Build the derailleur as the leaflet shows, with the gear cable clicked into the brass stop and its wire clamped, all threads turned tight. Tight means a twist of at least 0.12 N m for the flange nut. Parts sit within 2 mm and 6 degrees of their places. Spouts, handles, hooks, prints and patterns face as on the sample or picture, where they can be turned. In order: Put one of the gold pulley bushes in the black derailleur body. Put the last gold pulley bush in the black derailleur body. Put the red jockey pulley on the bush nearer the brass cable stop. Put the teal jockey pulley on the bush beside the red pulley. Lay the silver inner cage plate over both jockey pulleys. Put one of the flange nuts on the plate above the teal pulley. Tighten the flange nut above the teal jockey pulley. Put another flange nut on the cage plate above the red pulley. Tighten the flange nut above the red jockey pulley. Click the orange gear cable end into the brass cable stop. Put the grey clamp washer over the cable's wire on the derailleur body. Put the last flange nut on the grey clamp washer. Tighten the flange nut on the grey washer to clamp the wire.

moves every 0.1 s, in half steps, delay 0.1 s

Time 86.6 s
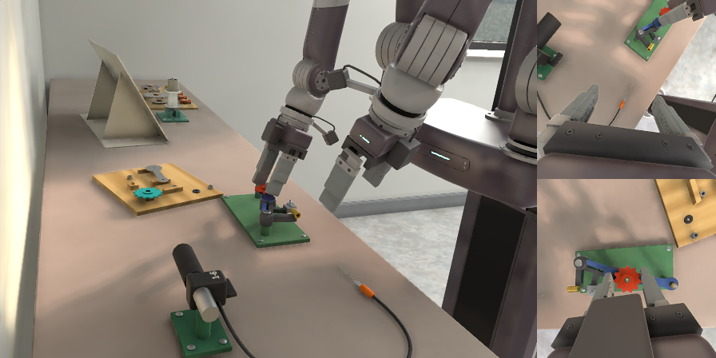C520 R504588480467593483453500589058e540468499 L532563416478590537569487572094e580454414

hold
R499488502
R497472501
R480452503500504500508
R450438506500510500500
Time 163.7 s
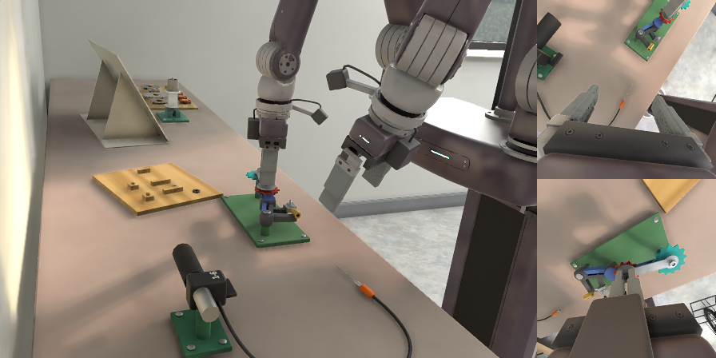C520 R505585481500600500513500599009e531464494 L532563416478590537569487572094e580454414

R504500501498612499500
R504500501498610499500
R504500501498610499500
R504500501498612499500
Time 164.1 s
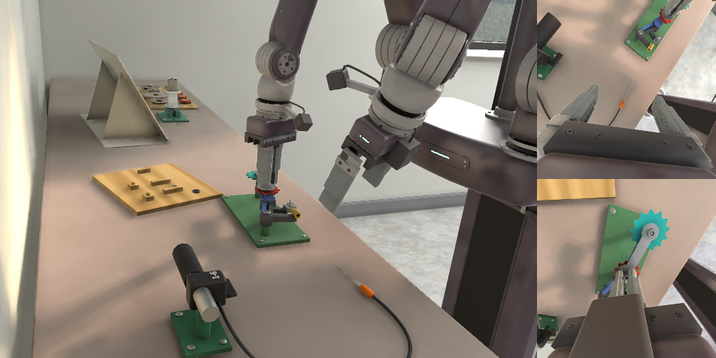C520 R505585481500600500581500559009e531464494 L532563416478590537569487572094e580454414

R504500501500610500500
R504500501501610498500
R502500501499610497500
R502500501498612499500
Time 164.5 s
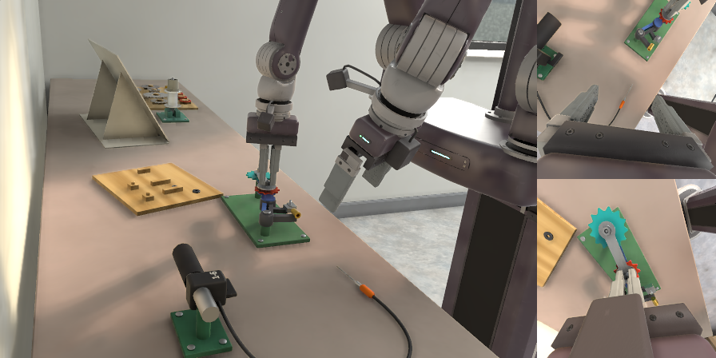C520 R505585481500600500598500482009e531464494 L532563416478590537569487572094e580454414

R502500501500610500500
R502500501500586500500
R502500501500544500500
hold
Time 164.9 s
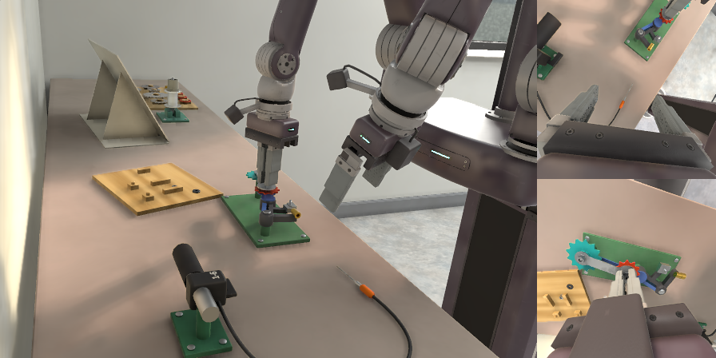C520 R505585481500600500566500425009e531464494 L532563416478590537569487572094e580454414

hold
hold
R502498501500498500510
R502498501500498500509
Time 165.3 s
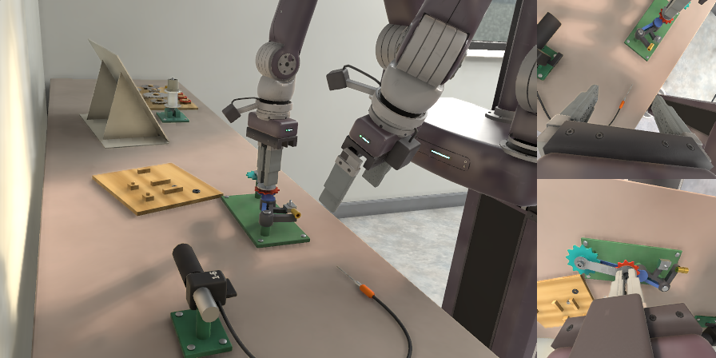C520 R505585481500600500564500423011e531464494 L532563416478590537569487572094e580454414

hold
hold
R502500501500476500500
R502500501500434500500
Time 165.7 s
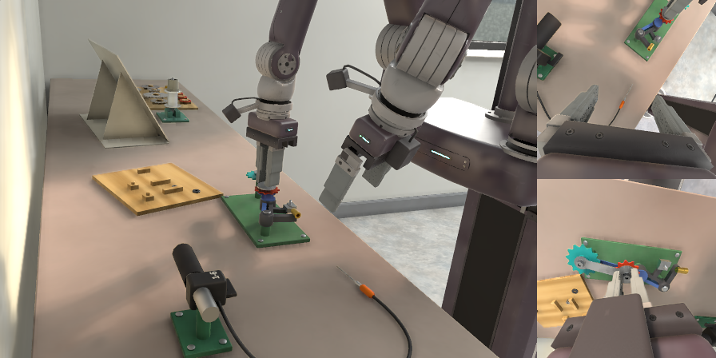C520 R506585481500600500569500428018e531464494 L532563416478590537569487572094e580454414

R502498501500402500500
R502498501499390502500
R502498501499390502500
R501498503500388500500
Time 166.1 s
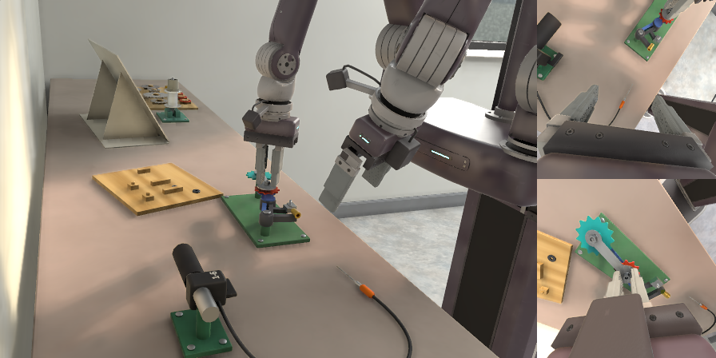C520 R506585481500600500600500494018e531464494 L532563416478590537569487572094e580454414

R501498503500390500500
R502500501500390500500
R502498501502390501500
R502498501502390501500
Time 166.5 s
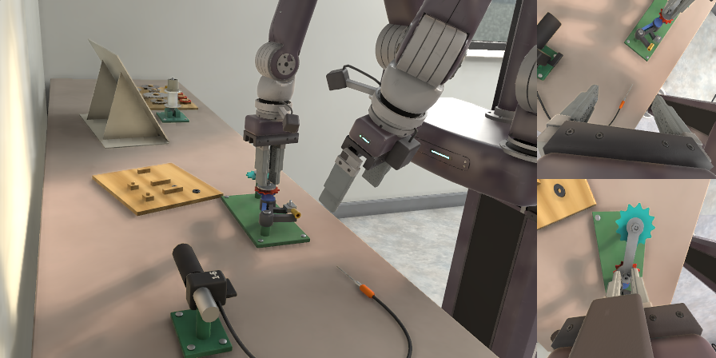C520 R506585481501600500574499568018e531464494 L532563416478590537569487572094e580454414

R502498501499388502500
R502500501500390500500
R502498501500390500500
R502498501500388500500
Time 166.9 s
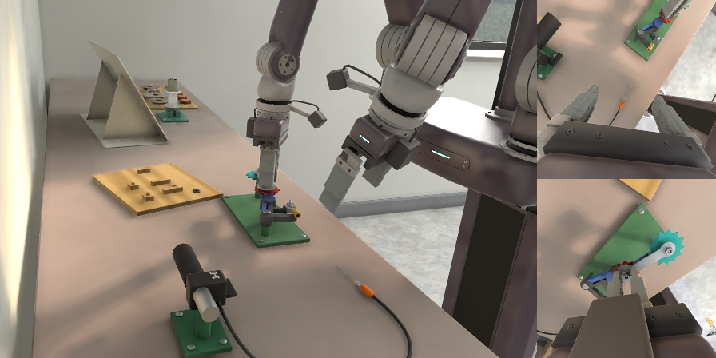C520 R506585481500600500502500600018e531464494 L532563416478590537569487572094e580454414

R502498501499390502500
R502500501501390503500
R501498503502390501500
R501498503502390501500
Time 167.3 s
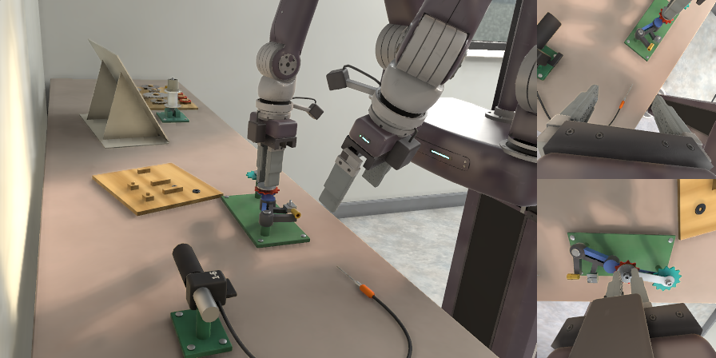C520 R506585481500600500429500570018e531464494 L532563416478590537569487572094e580454414

R502498501500390500500
R502500501500390500500
R502498501500390500500
R502498501501390503500
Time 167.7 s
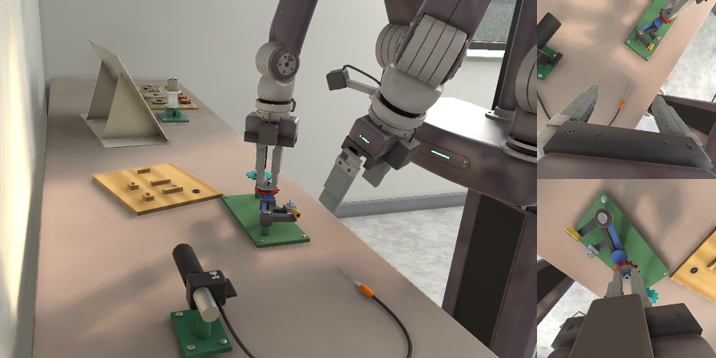C520 R506585481500600500400500499018e531464494 L532563416478590537569487572094e580454414

R502498501501388503500
R502498501500388500500
R502498501500388500500
R502500501499390502500
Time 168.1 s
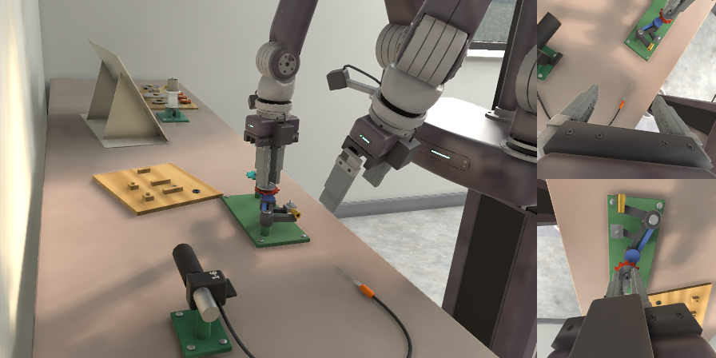C520 R505585481500600500432500426018e531464494 L532563416478590537569487572094e580454414

R502500501499414502500
R502498501500456500500
hold
hold
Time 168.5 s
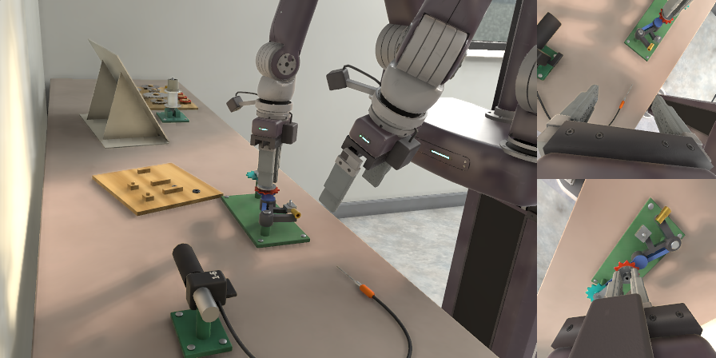C520 R506585481500600500466500406018e531464494 L532563416478590537569487572094e580454414

R501498503500500500482
hold
R502498501
hold
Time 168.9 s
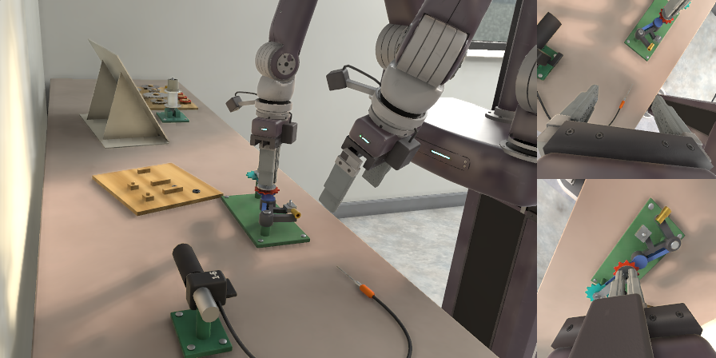C520 R505585481500600500466500406009e531464494 L532563416478590537569487572094e580454414

R502498501500524500500
R502498501500568500500
R502498501500598500500
R501498503500608500500
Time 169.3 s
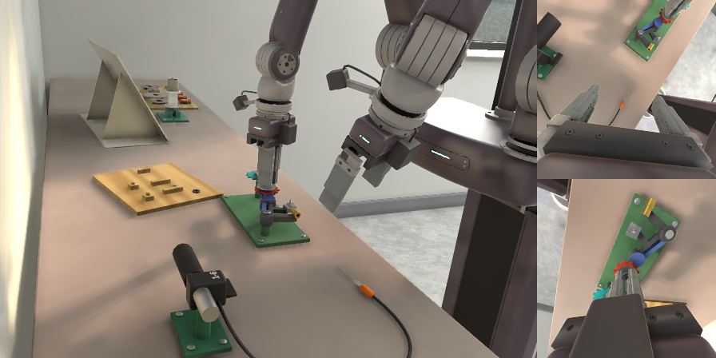C520 R505585481500600500431500427009e531464494 L532563416478590537569487572094e580454414

R501498503500610500500
R501498503500612500500
R501498503498612499500
R503498503498612499500
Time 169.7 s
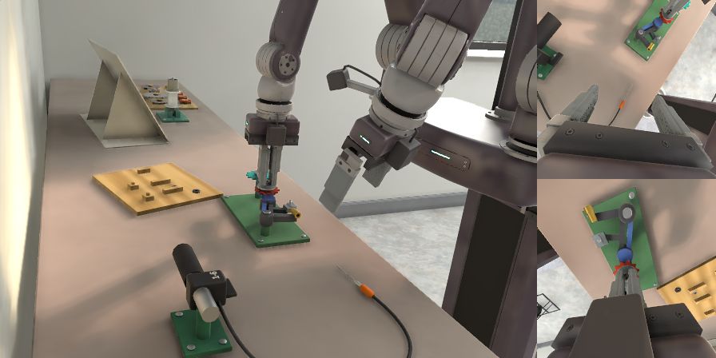C520 R505585481500600500400500500009e531464494 L532563416478590537569487572094e580454414

R503498503500610500500
R503498503500610500500
R504498501498610499500
R504498501499612497500
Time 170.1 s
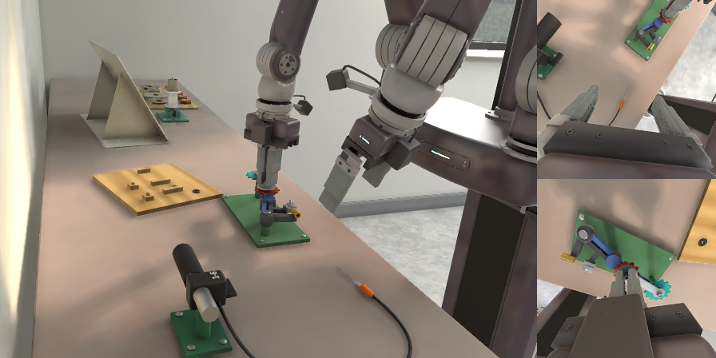C520 R505585481499600500430499572009e531464494 L532563416478590537569487572094e580453414

R504498501499610497500
R504498501498610499500
R504498501500610500500
R504498501499612497500
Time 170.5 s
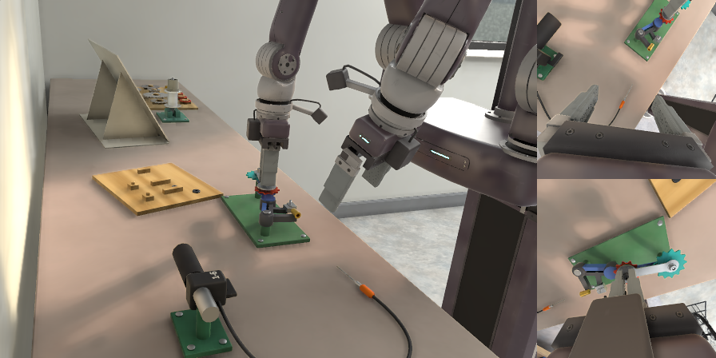C520 R505585481500600500503500600009e531464494 L532563416478590537569487572094e580453414

R504498501499610497500
R504498501498610499500
R504498501500610500500
R504498501500612500500
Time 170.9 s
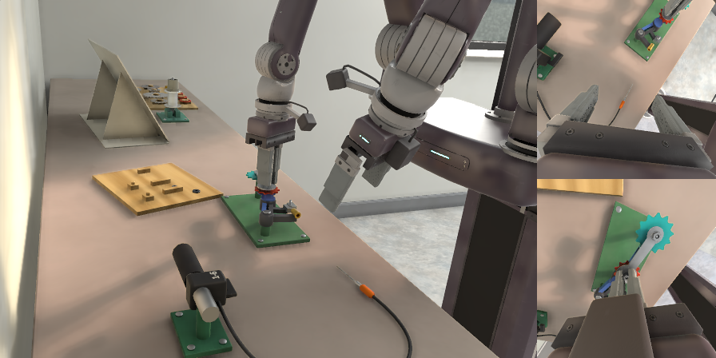C520 R505585481500600500574500567009e531464494 L532563416478590537569487572094e580453414

R504498501498612499500
R504498501498612499500
R504498501498610499500
R502498501501610498500
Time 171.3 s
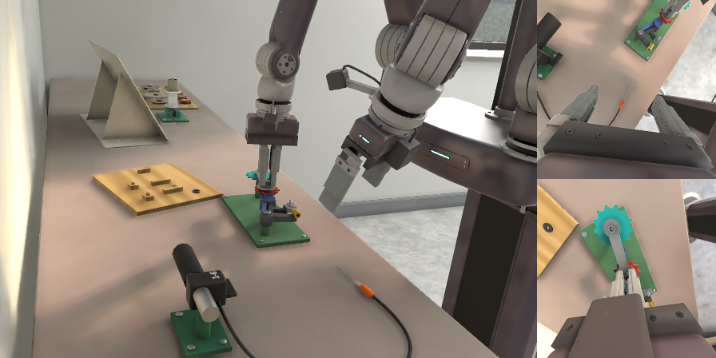C520 R505585481500600500600500492009e531464494 L532563416478590537569487572094e580453414

R502498501499610497500
R502498501498612499500
R502498501500588500500
R502498501500544500500
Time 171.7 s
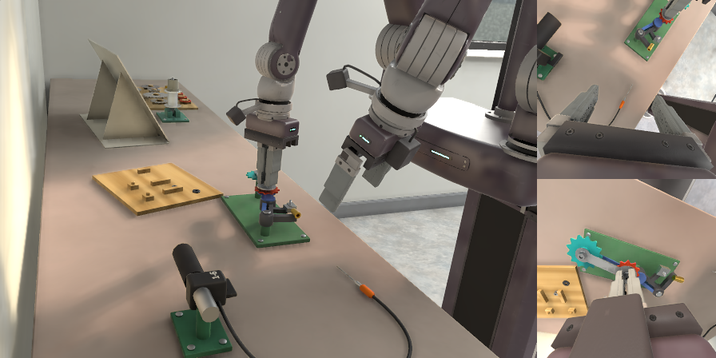C520 R505585481500600500568500427009e531464494 L532563416478590537569487572094e580454414

hold
hold
R502498501500500500510
R502498501500500500509
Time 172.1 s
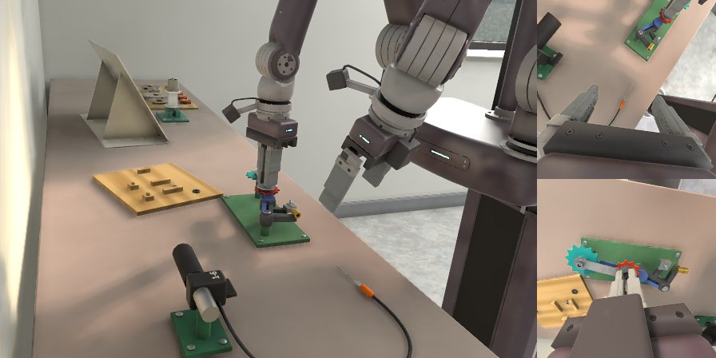C520 R505585481500600500564500423019e531464494 L532563416478590537569487572094e580454414

R502500501500492500500
R502500501500454500500
R502498501500414500500
R502498501499394502500
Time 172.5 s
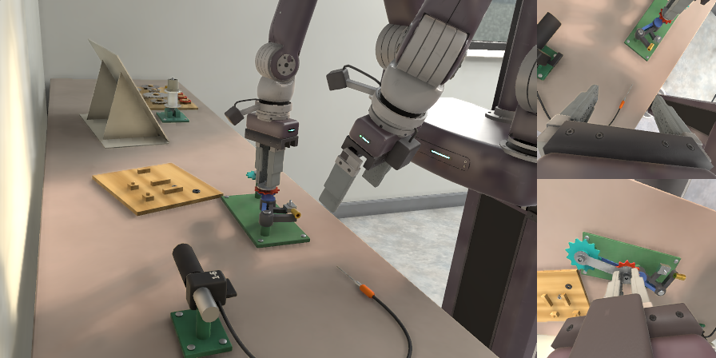C520 R506585481501600500585499447018e531465494 L532563416478590537569487572094e580454414

R502498501499390502500
R502498501502390501500
R502498501502390501500
R501500503500388500500
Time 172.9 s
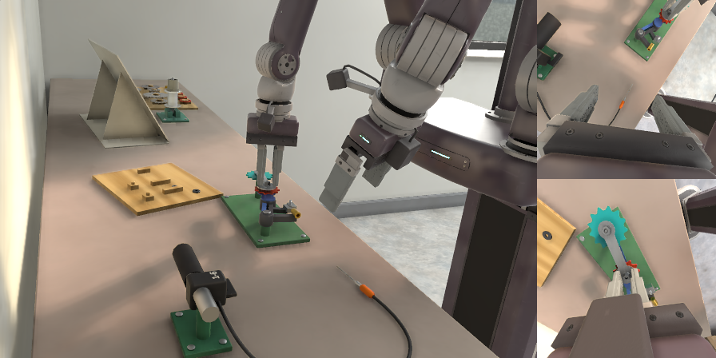C520 R506585481500600500597500524018e531465494 L532563416478590537569487572094e580454414

R501498503500388500500
R502498501500388500500
R502498501500390500500
R502500501500390500500
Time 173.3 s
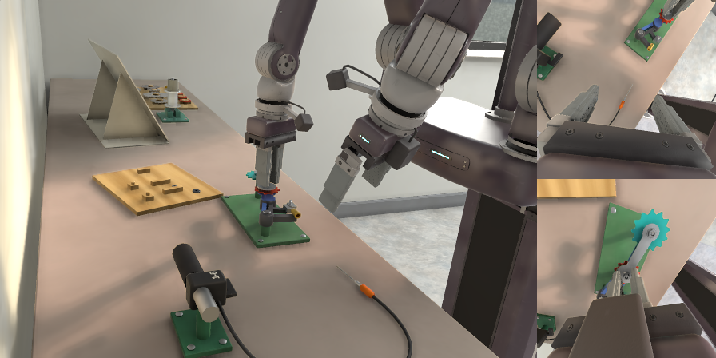C520 R505585481500600500550500587018e531465494 L532563416478590537569487572094e580454414

R502498501499390502500
R502498501499390502500
R501498503502390501500
R502498501502390501500
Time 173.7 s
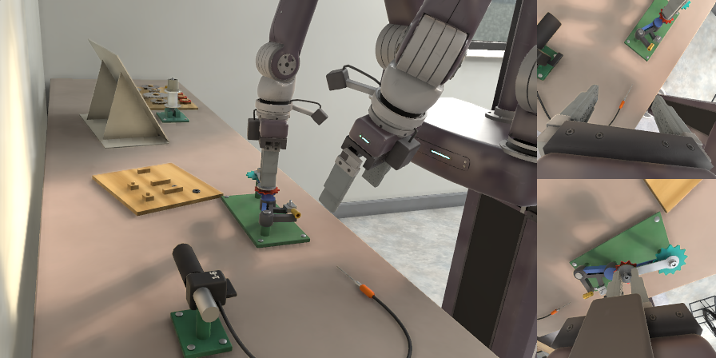C520 R505585481500600500472500596018e531465494 L532563416478590537569487572094e580454414

R502498501500390500500
R502500501500388500500
R502500501501388503500
R502498501501390503500
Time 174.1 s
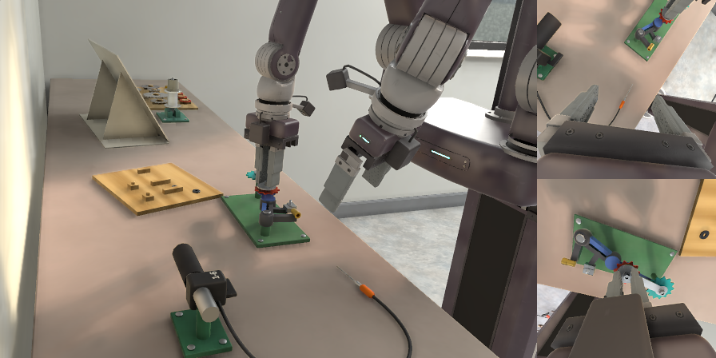C520 R505586481500600500411500546018e531465494 L532563416478590537569487572094e580454414

R502498501500390500500
R502498501500390500500
R501498503500390500500
R501498503501390503500
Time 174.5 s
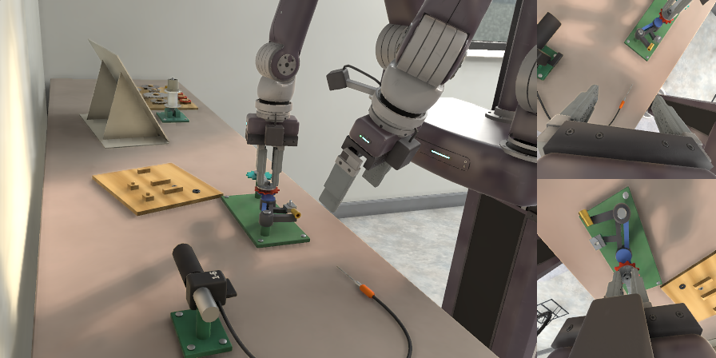C520 R505585481500600500405500468018e531465494 L532563416478590537569487572094e580454414

R502498501501390503500
R502498501500388500500
R502498501500396500500
R502500501499434502500
